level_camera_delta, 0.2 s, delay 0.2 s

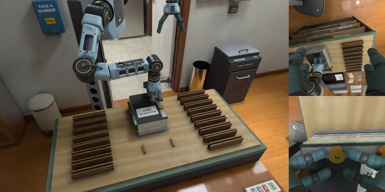R 39 666 751, 0 100 0, 24 0 -97, 32, tips 19 -25 109, 19 23 109, -19 18 106, -19 -18 106. L 139 396 1024, 1 97 -23, 100 0 6, 112, tips 19 66 131, 19 -66 131, -19 -66 131, -19 66 131. Base. Camera 768, -1 65 76, 100 2 0

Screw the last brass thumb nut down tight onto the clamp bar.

R501499500500500500502t500500500i500502501m500507502r500492503 L501500500 B500500500
